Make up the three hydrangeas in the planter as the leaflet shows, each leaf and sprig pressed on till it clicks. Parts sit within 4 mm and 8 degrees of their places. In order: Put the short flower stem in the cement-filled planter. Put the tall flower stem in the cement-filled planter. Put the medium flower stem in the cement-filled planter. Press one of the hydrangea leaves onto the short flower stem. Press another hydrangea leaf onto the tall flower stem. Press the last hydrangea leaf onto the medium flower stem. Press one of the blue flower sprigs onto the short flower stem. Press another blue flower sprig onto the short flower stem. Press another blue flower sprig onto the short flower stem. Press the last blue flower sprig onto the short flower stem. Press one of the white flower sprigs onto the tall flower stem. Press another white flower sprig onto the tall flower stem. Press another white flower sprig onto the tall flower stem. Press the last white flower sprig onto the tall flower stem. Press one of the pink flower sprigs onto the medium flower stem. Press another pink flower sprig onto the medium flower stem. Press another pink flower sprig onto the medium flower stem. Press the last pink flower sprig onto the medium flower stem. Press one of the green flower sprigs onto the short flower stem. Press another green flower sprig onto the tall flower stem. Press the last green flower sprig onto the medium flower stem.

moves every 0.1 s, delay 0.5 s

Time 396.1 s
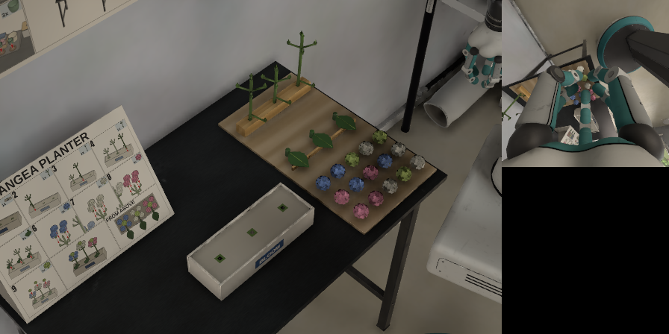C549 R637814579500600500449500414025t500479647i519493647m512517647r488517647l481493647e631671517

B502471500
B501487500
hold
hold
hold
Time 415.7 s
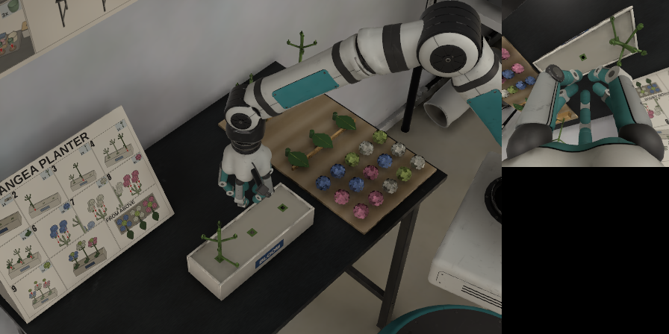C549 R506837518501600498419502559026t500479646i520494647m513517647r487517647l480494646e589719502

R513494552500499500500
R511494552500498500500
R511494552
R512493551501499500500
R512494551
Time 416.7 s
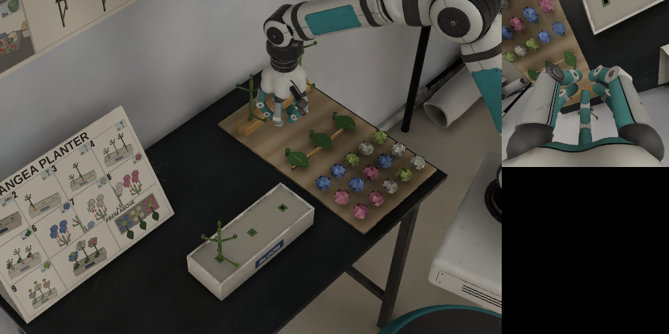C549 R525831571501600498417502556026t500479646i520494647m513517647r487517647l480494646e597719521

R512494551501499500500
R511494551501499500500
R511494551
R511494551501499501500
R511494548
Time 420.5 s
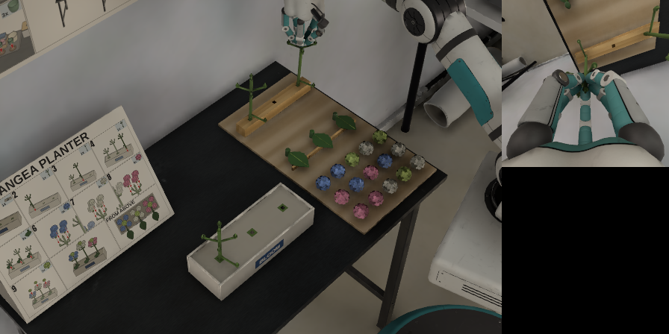C549 R540836640500600500414500551010t500486647i513496647m508510647r493510647l486496647e595751557

Rt500512494i485505490m490487489r509487488l513505490
Rt500509496i488504493m492490493r508490492l511504493
Rm493491493
hold
Rt500508495m493490492r508489492
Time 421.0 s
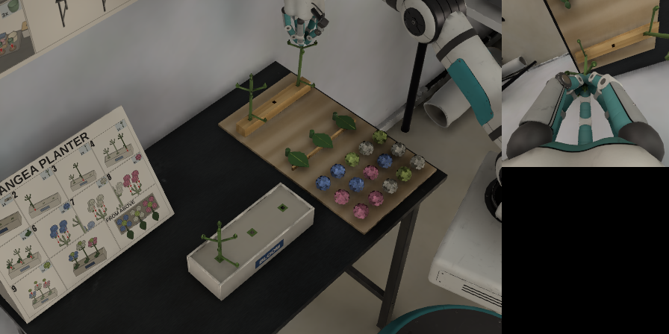C549 R540836640500600500414500551004t500488647i511496647m506507648r495507649l491496648e595751557

hold
hold
R501488499t500509495i488504493m492489492r509488491l512503493
R501478499l512503492
R501472498i487504492m492488492l513503492
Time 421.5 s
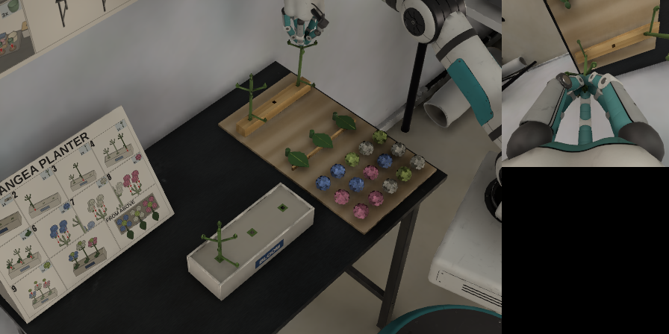C549 R540836640500600500414500551003t500490647i509497647m505507647r495507647l491497647e595751557

R502475498t500510495r510488490
R501483499m492488491
Rt500510494i486504491m491488491r510487490l513504492
hold
hold
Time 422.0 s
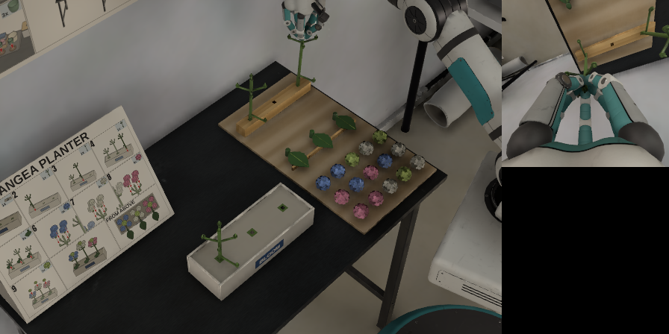C549 R540829640500600500414500551003t500490647i509497647m505507647r495507647l491497647e596749556

R500492495t500511494i485504491m491487490r510486489l514504491
R499486490m491486490
R495487476r511486489l515504491
R491493462
R488496452
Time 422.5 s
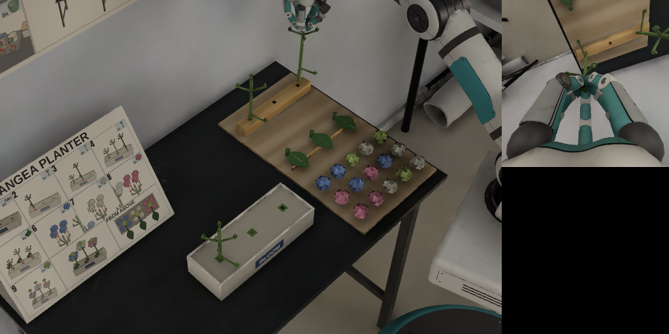C549 R540825640500600500414500551002t500490647i509497646m505507647r495507647l491497647e596748556

R488497448499500499500
R488496447
R487496447
R487496447
R487497447499500500500
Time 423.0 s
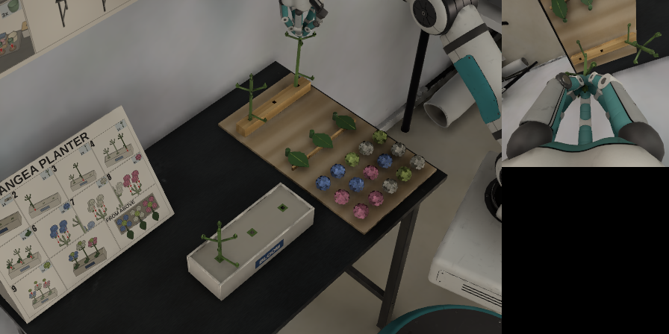C549 R536821625500600500414500551002t500490647i509497647m505507647r495507647l491497647e597736546

R488497447
R488497447
R487496448499501500500
R487496447498501499500i485505490m490487490l514503491
R488497447
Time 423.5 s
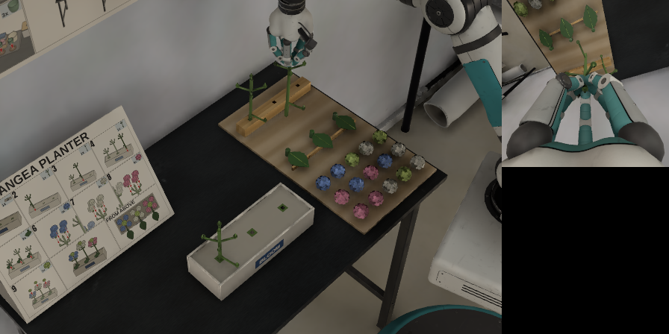C549 R529820600501600500414501551002t500490647i509497647m505507647r495507647l491497647e597726534

R488497448
R488496448499500500500
R488496448
R488497448
R488497448499500500500
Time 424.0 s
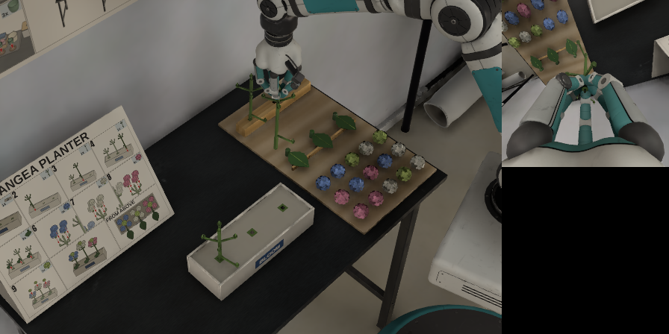C549 R521819572502600498415503552002t500490647i509497647m505507647r495507647l491497647e598718521

R488497448
R488497449498500499500
R489498452
R490501458
R494508472
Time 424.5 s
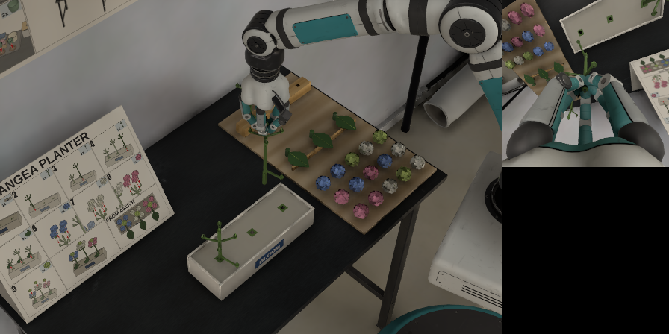C549 R513817543502600498415503552002t500490647i509497646m505507647r495507647l491497647e598714510

R498515486
R500512496
hold
hold
hold
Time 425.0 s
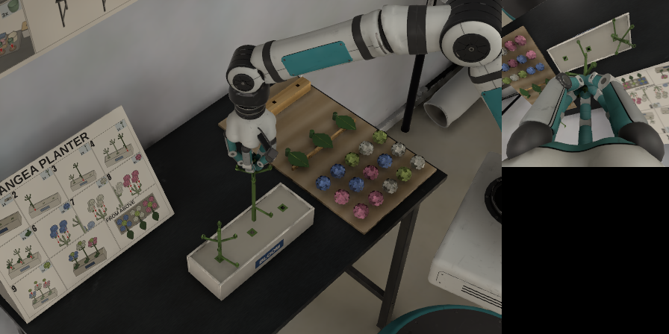C549 R506819517503600496415505552002t500490647i509497646m505507647r495507647l491497647e595715501

hold
hold
R502499502
hold
hold
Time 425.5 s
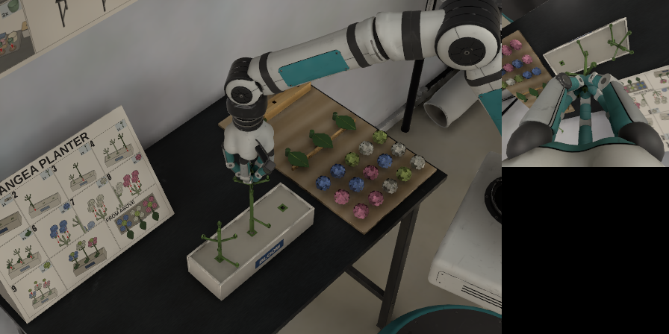C549 R505822516503600496415505552002t500490647i509497646m505507647r495507647l491497647e594715501

hold
R502501500
R502504500501500501500
R502505500
R502504500
Rt501512493l514503492
hold
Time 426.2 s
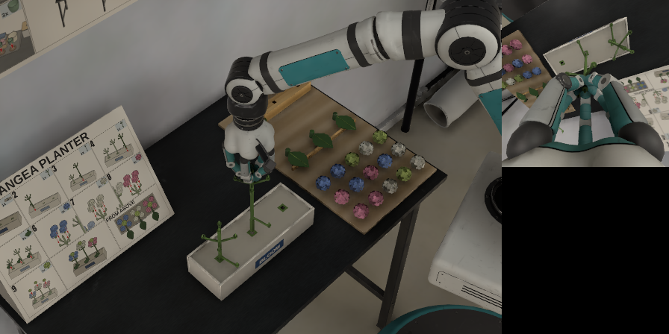C549 R505822517503600496415505552002t500490647i509497646m505507647r495507647l491497647e594715501

hold
R501506500
R501514500
R501518500
R502517501
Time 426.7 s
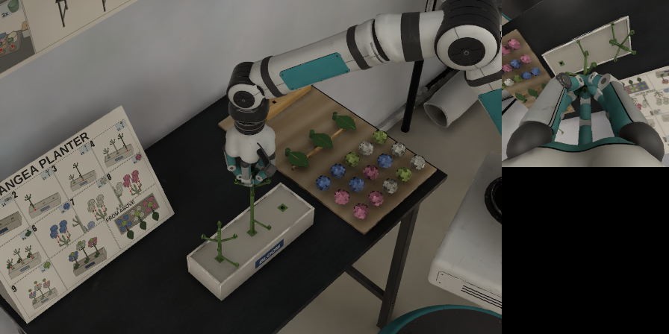C549 R506824517502600497415504552002t500490647i509497646m505507647r495507647l491497647e594715501

R502513501
R502509501
R501504500
hold
hold
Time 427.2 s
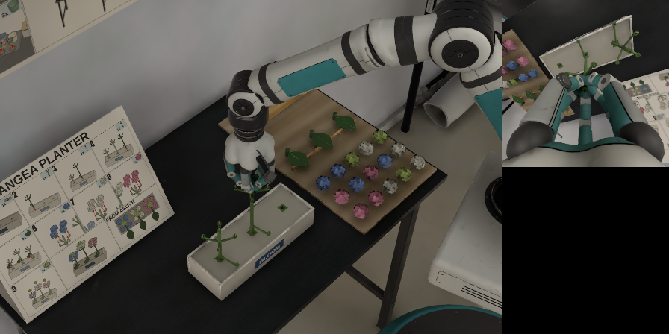C549 R506831517503600497415504552002t500490647i509497646m505507647r495507647l491497647e591717501

hold
Rt500506497i492502496m495493495r506493495l507502496
Rt500501500i499500500m499500500r501500500l501500500
Rt500499500i501500500m500501500r500501500l499500500
Rm500501500
Rt500499499i501500499m500500499r500500499l499500499
Rt500499499m500500499r500500499l499499499
Rt500495499i505498499m503504499r497504499l495498499
Rt500491500i509497500m506508500r494508499l491497500
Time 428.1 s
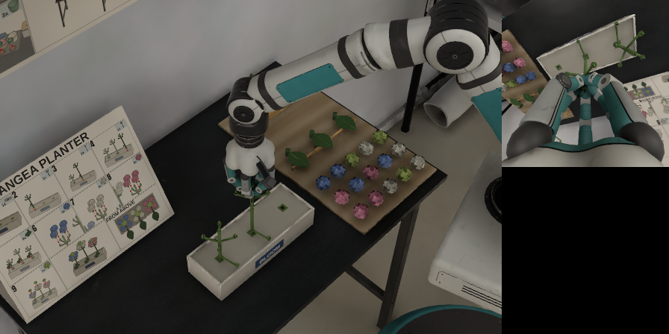C549 R506834517502600497415504552005t500489647i510497647m506508648r495508648l490497647e590718501

Rt500491500m506508500r494508499
Rt500495500m504506500
Ri502499500
hold
hold
hold
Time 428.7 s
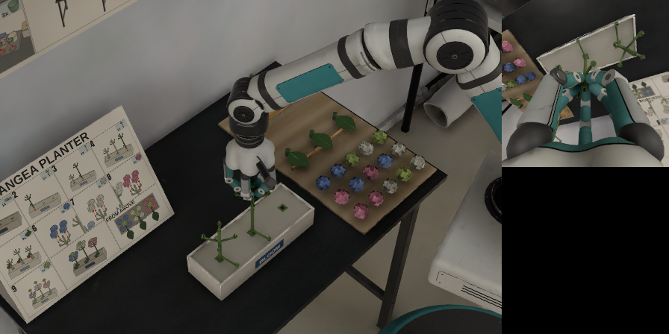C549 R506834517502600497415504552017t500482646i516495646m510513647r491513646l484495646e590718501

R502488501
R502475502
R502465508
R501463516
R501473531
R501487543
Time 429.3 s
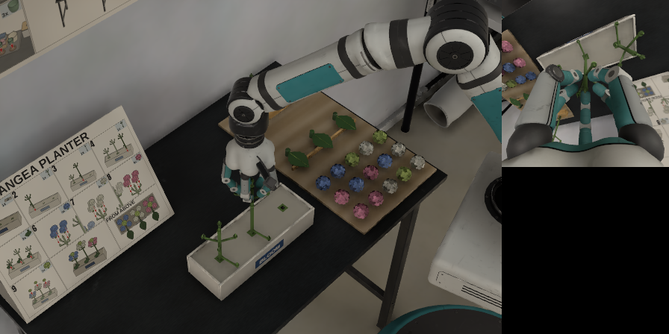C549 R506834517503600497415504552027t500479646i520494646m512517646r488517646l480493647e590718501

R501500550500500500500
R501505551501500501500
R501508551
R501508551
R501508551
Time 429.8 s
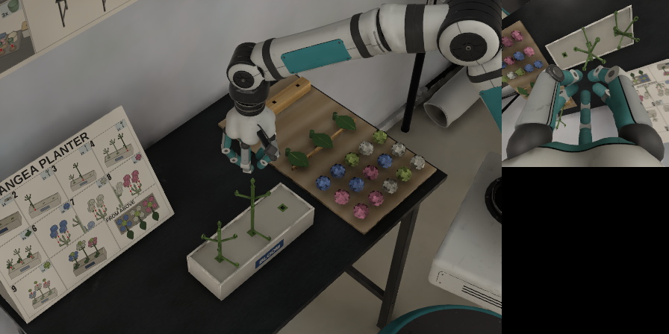C549 R506818529502600497415504552027t500479646i520494646m512517646r488517646l480493647e595715505

R501508551501500501500
R501508551502499501500
R501508552
R501508552
R501508551
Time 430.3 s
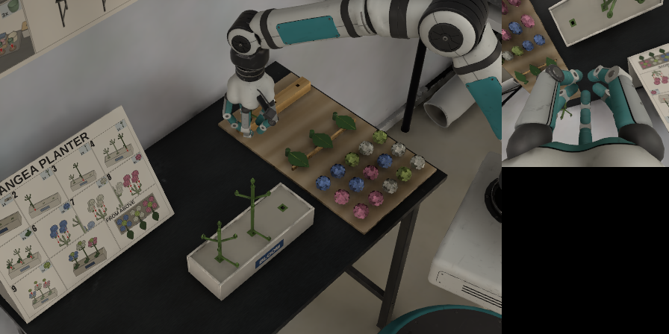C549 R506822556502600497415503552027t500479646i520494646m512517646r488517646l480493647e590721516

R501508551501500501500
R501508551
R501508548
R501508543501500501500
R501510531
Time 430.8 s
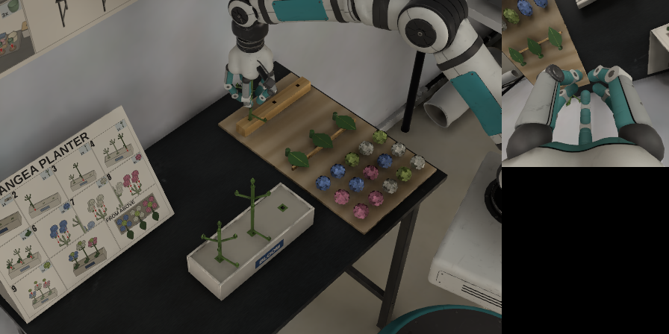C549 R506827581501600498414502552027t500479646i520494646m512517646r488517646l480493647e586729527

R502512518
R501508506
R501502501
R501499499501500500500
hold
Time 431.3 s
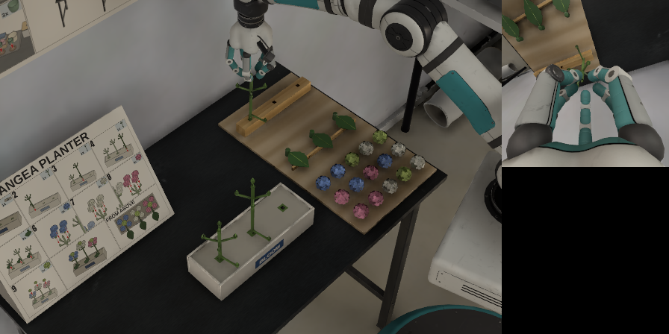C549 R507831606500600499414501551027t500479646i520494646m512517646r488517646l480493647e582744540

R500501499
R500509499
R500518499501500500500
R501521500
R501518500
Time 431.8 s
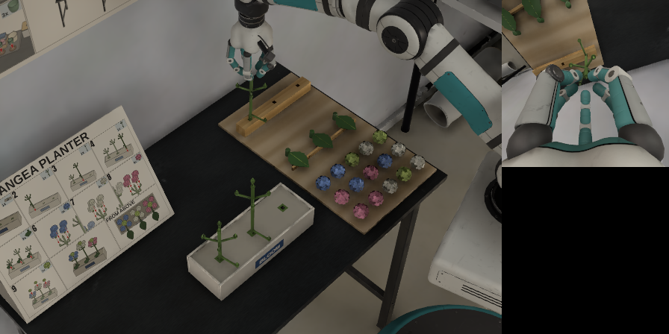C549 R507834609500600500414500551027t500479646i520494646m512517646r488517646l480493647e581748543

R501510500
hold
hold
hold
hold
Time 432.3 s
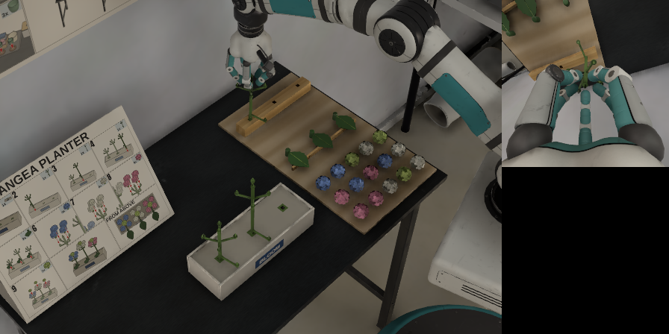C549 R507842609500600501414500551027t500479646i520494646m512517646r488517646l480493647e580750544

hold
R501499499
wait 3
Rt500503500i497501500m498497500r502498500l504501500
Rt500504500i496501500m497496500r502496500l505502499
Rt500504500r502496500l505502499
Rt500504500i496502500m497496500r503496500l505502500
Rt500504500i496502500m497496500r503496500l504501500
Rt500504500i496502500m497496500r503496500l504501500
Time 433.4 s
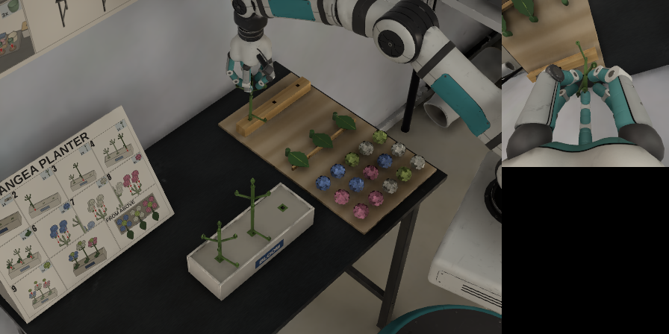C549 R507844609500600501414500551027t500479646i520494646m512517646r488517646l480493647e580751544

Rt500504500i495501500m497496500r503496500l505502500
Rt500504500i495501500m497495500r503496500l505502500
Rt500504500i495501500m497495500r503496500l505502500
Rt500505500i494502499m496494501r504495499l507502501
Ri495502501m496495501r505493501l506502501
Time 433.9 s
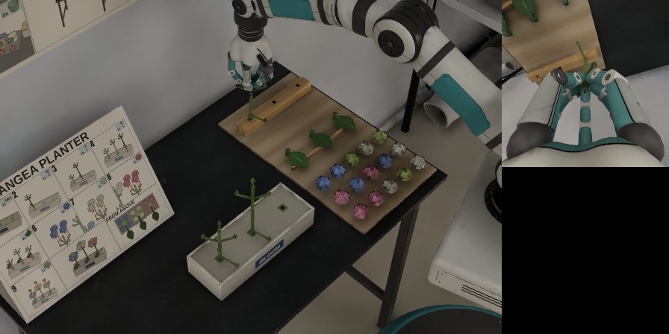C549 R507844609500600501414500551012t500486646i514496647m508511647r491512647l487496647e580751544

Rt500502498i496502497m496495496r505493500l505502496
Rt500506496i490503493m492490491r506492493l511504491
Rt500511493i484505488m489485486r509487487l517505486
Rt500509495i487505492m491489491r507491490l514505491
Ri488505493l513504492
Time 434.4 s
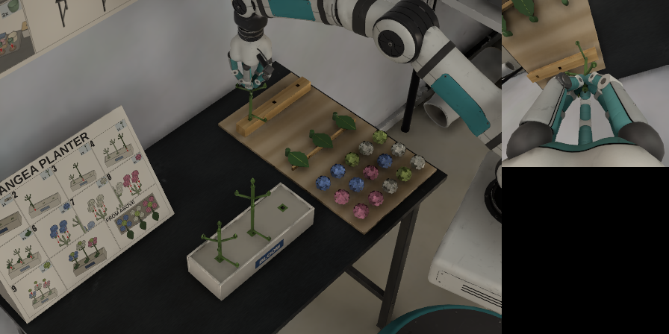C549 R507843609500600501414500551005t500489648i510497648m506508650r494508649l490497650e580751544

Ri489504493m492489492
hold
hold
R501488499
R501478499
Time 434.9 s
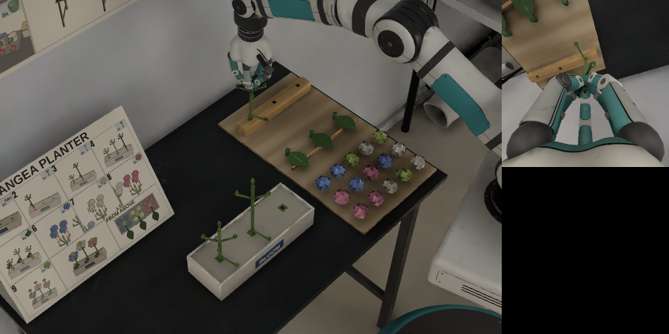C549 R507844609500600501414500551003t500490646i509497647m505507648r494507648l491497648e580751544

R502472499
R502475499
R501484499
R501494500
Rt500507496l514503492
hold
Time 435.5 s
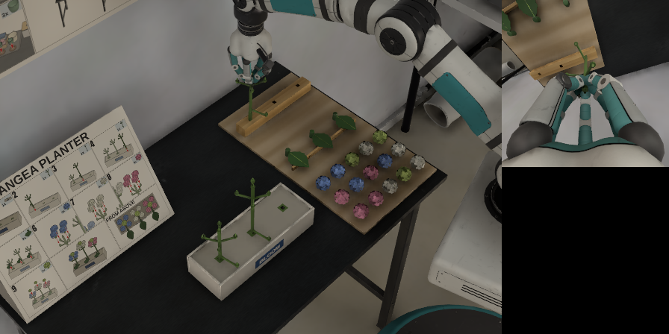C549 R507837609500600501414500551003t500490646i509497647m506507648r494508647l491497648e581748543

R501498499
R502492496
R503486491
R506487479500501500500
R510493465499501500500
R512495455499501500500
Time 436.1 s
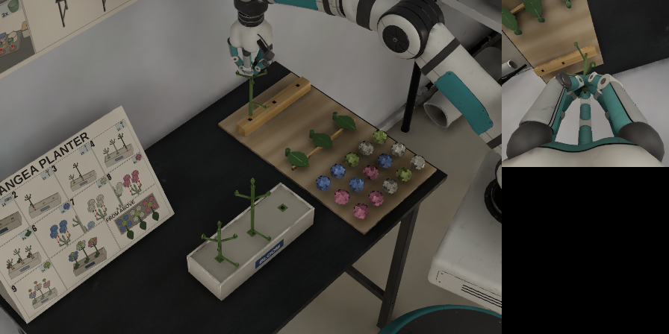C549 R507833609500600501414500551003t500490646i509497647m506507648r495507647l491497648e582747542

R513495451499501500500
R513495450499502499500t500508495i487504492m492487490r508489491l515503490
R513495449t500510494i486504491m491485489r509488490l517503489
R513495449499501499500i485505490m490484488r509487489l518504488
R514495450498502500500t500511494r509487490l518504489
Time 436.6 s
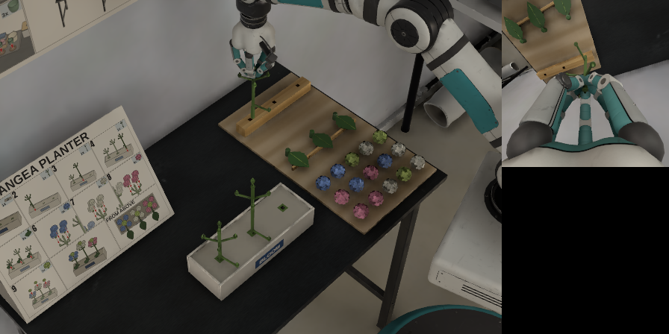C549 R509829600500600500415500552003t500490646i509497647m506507648r495507647l491497648e585738537

R514495450
R513494450499501499500
R513494450499501499500
R513495451
R513497454498501500500
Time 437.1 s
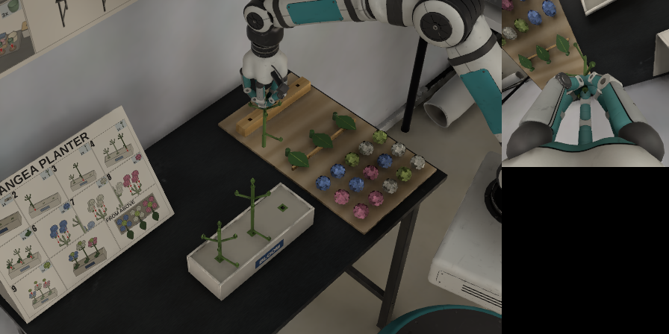C549 R515826570501600499416501554002t500490646i509497647m506506647r495507647l491497647e594720520

R511500461498502499500t500509495i486504492m491486490r508489492l516503491
R507508475t500511494i485505491m490485489r509487491l518504489
R504515488t500508496i489504494m493489492r506491494l513502492
R503512496
hold
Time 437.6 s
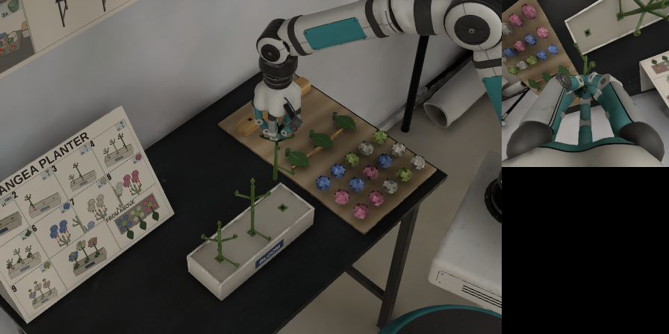C549 R521824546501600498417502556002t500490646i509497647m506506647r495507647l491497647e601713509

R502499500t500508495
hold
hold
R501502501499500500500
R502505502498500500500
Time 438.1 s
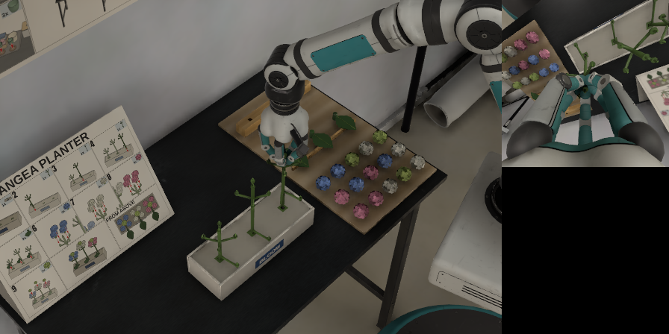C549 R523829534502600497418504558003t500490647i509496647m506507648r495507647l491496647e603711505

R502506502498500500500
R502506501
hold
hold
R501499500
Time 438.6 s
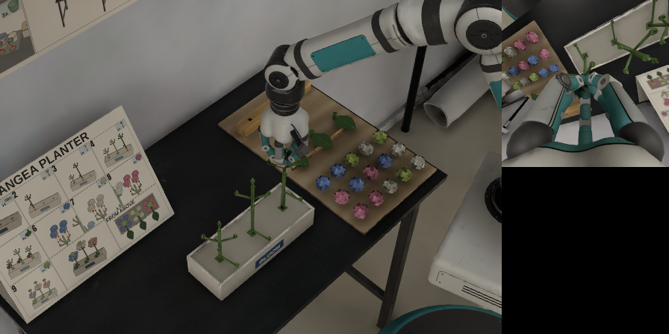C549 R524830533502600496418504558003t500490646i509497647m506507648r495507647l491496647e602712506

hold
R501500501i488504493l513502493
R501506501
R501513500
R501517500
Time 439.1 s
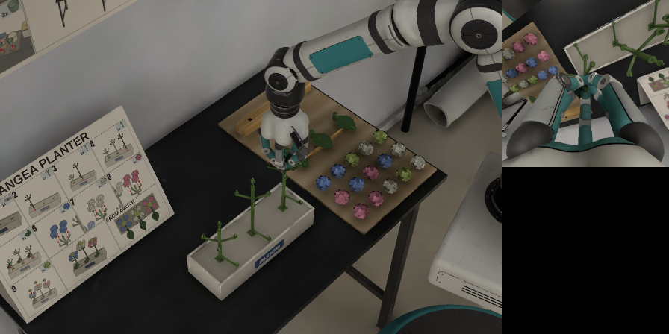C549 R524832534502600494418505558003t500490646i509497647m506507648r495507647l491496647e601712506

R502517500
R502513500
R501509500
hold
hold
R502499501t500509495i487504492m492488492l514503492
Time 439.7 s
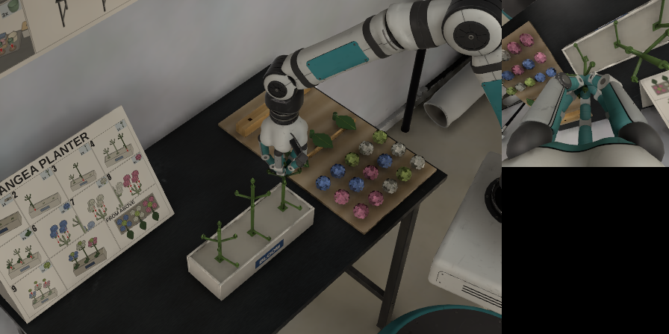C549 R524839534502600494418505557003t500490646i509497647m506507647r495507647l491496648e598714508

Rm493489492l513502492
hold
R501499500
Rt500504498i494502497m496494497r503495497l507501497
Rt500499500i500500501m500500501r500499500l500500501
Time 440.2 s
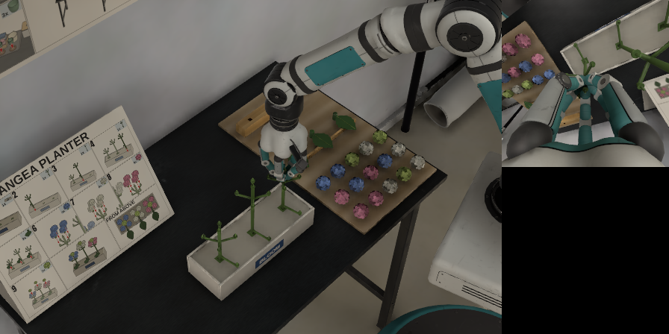C549 R524842534502600494418505558003t500490646i509497647m506507647r495507647l491496648e597715508

Ri501500500m500501500r500501500l499500500
Rm500500499r500501499
Rt500500499i501500499m501501499r500501499l499500499
Rt500499499r499501499l499499499
Rt500495499i505498499m503504499r497504499l495498499
Rt500490500i509497499m506509499r494508500l491497499
hold
Rt500495501m504506500
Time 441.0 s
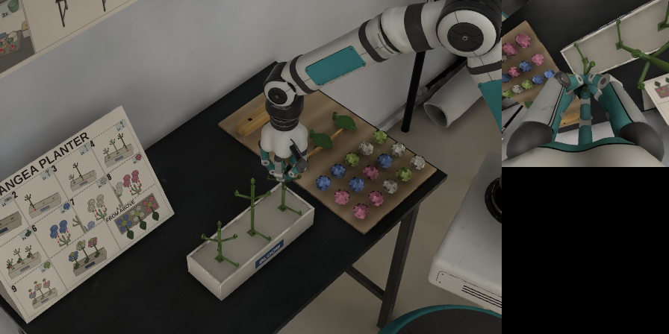C549 R524841534502600494418505558006t500488647i511496648m507508648r494509647l489496648e597715508

Rm501503500
Rm500501500
hold
hold
R501488501
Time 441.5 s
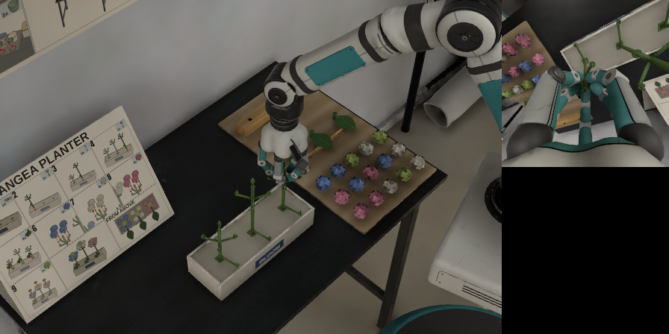C549 R524842534502600494418505558022t500480646i517494646m511514646r489515647l483494646e597715508

R501478502
R499479510501498501500
R496488520502495502500
R491500534504492503500
R489508545506490504500
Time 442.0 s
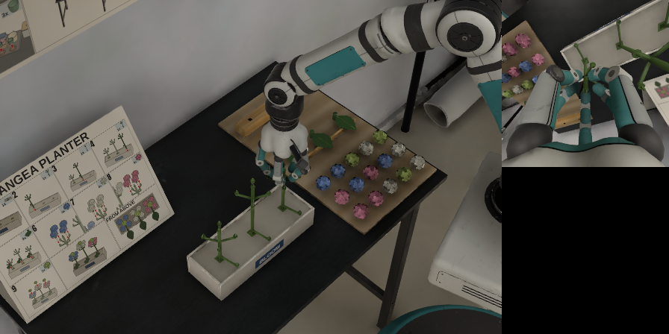C549 R524840534502600494418505557027t500479647i520493646m512517647r488517647l480493647e597715508

R494512550507489504500
R500514551507488505500
R509516550508487505500
R516519548508487505500
R520523544508487505500
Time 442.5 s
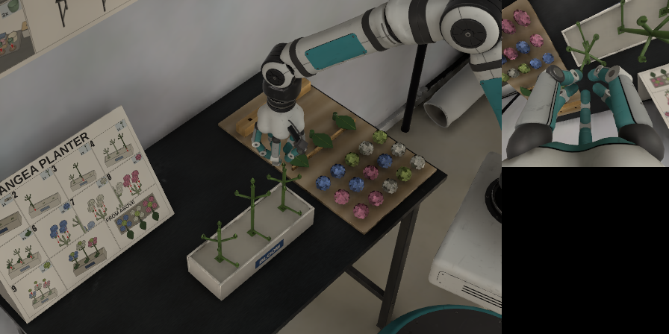C549 R520836547498600500413499549027t500479647i520493646m512517647r488517647l480493647e597716512

R520527541508487505500
R517530531506490504500
R512531521504495503500
R508533512502498501500
R505534508
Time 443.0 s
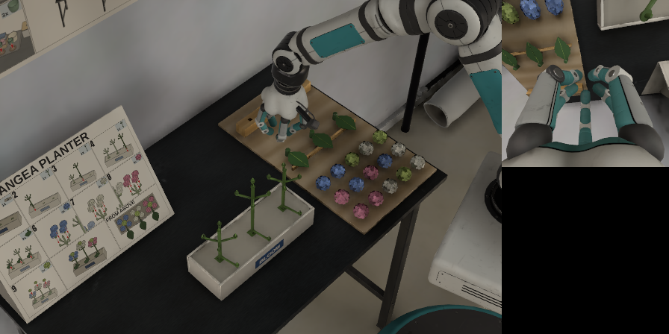C549 R523845571490599510405487529027t500479647i520493646m512517647r488517647l480493647e596719519

R503532504
R502527501
R501515500
hold
hold
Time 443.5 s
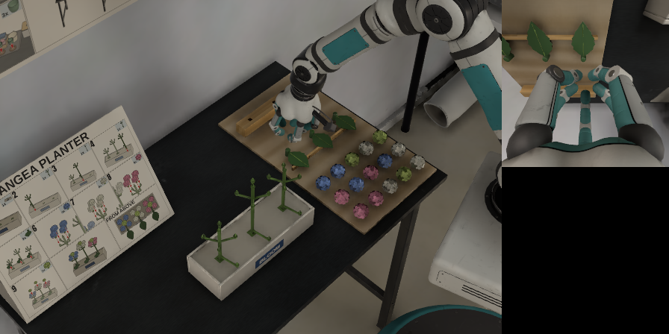C549 R530861584484597516403482515027t500479647i520493646m512517647r488517647l480493647e594725529

hold
Rt500489500i507498500m502503500r504494500l497499500
Rt500487500r508488493
Rt500475505r508488492
Rt500475504r508489492
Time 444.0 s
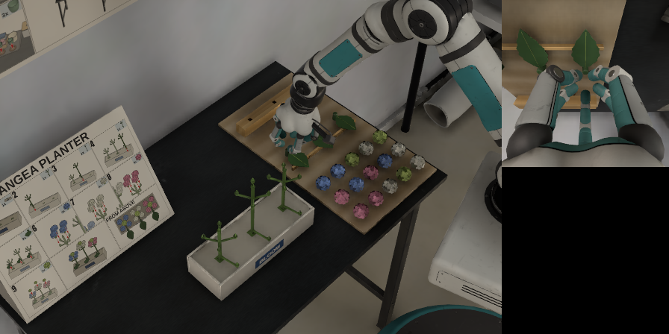C549 R530871585484597516403482516027t500479647i520493646m512517647r488517647l480493647e590731533

Rt500475502r508489491
Rt500474499r508490490
Rt500474497r508490490
Rt500474495r507491489
Rt500475493r506491489
Rt500475491r506492489
